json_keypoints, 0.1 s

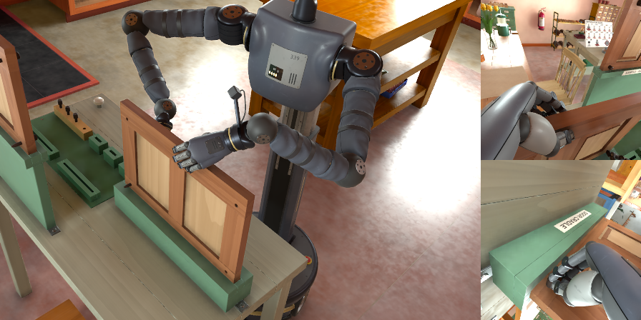R 498 -254 117, 90 -22 -38, 10 95 -31, 0, tips 17 46 123, 26 55 127, 5 50 125, -10 41 61, -21 40 55. L 595 -39 380, -19 -68 -70, -94 33 -6, 19, tips 17 -31 124, 23 -65 126, 4 -64 124, -13 -62 121, -26 -60 109. Base. Camera 1399 510 1194, -69 -33 -65, -51 86 10
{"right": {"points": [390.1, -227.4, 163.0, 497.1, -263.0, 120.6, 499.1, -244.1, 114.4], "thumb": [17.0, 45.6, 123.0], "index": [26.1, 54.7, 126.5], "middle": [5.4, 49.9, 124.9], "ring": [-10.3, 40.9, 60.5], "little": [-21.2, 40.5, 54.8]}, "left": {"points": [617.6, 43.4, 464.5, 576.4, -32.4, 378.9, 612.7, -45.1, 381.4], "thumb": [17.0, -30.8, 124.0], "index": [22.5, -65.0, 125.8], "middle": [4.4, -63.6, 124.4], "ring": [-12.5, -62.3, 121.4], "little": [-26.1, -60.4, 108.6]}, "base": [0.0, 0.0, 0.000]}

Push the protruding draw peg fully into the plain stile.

{"right": {"points": [410.9, -235.1, 160.5, 518.4, -273.5, 122.1, 521.0, -254.7, 115.7], "thumb": [15.0, 47.7, 123.1], "index": [23.1, 48.4, 124.4], "middle": [5.9, 49.4, 124.3], "ring": [-10.0, 40.9, 60.8], "little": [-21.1, 40.1, 55.1]}, "left": {"points": [617.3, 43.1, 465.0, 583.0, -35.2, 379.9, 605.2, -42.9, 381.4], "thumb": [19.9, -62.7, 110.0], "index": [21.1, -48.7, 120.7], "middle": [4.3, -53.4, 119.8], "ring": [-12.2, -58.7, 120.2], "little": [-25.9, -58.9, 108.2]}}
